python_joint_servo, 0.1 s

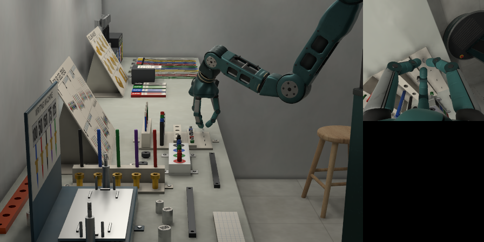R joints -36 21 91 -20 -78 -150, 484 248 45, 0 0 -100, -100 -8 0, 13, tips 0 -15 152, 13 8 153, -12 7 153. Torso joints 676. Base. Camera -1227 1226 564, 86 -45 -25, -46 -89 1
arm.servo_j([-0.629, 0.373, 1.597, -0.352, -1.363, -2.624])
arm.gripper.move(0.013)
arm.move_thumb(0.000, -0.015, 0.152)
arm.move_index(0.013, 0.008, 0.153)
arm.move_middle(-0.012, 0.007, 0.153)
torso.move(0.676)
base.move(0.000, 0.000, 0.000)

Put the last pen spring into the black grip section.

arm.servo_j([-0.629, 0.370, 1.586, -0.354, -1.349, -2.618])
arm.move_index(0.013, 0.008, 0.152)
arm.move_middle(-0.013, 0.007, 0.153)
